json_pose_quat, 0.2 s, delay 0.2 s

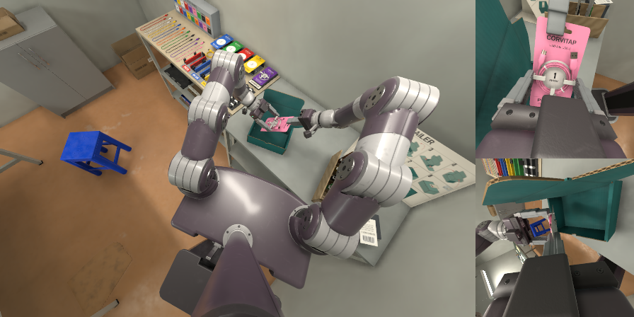R 503 -36 239, 14 70 -70, 1 -70 -71, 0. L 505 45 188, -4 -83 -55, -98 13 -13, 81. Base. Camera -4 22 892, 33 14 -93, 39 -92 0
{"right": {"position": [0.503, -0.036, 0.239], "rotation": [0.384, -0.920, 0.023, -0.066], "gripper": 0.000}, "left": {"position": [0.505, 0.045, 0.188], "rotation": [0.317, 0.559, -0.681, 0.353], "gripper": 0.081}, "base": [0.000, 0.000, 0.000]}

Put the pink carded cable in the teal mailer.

{"right": {"position": [0.503, -0.036, 0.240], "rotation": [0.384, -0.921, 0.023, -0.066], "gripper": 0.035}, "left": {"rotation": [0.317, 0.559, -0.680, 0.353], "gripper": 0.075}}
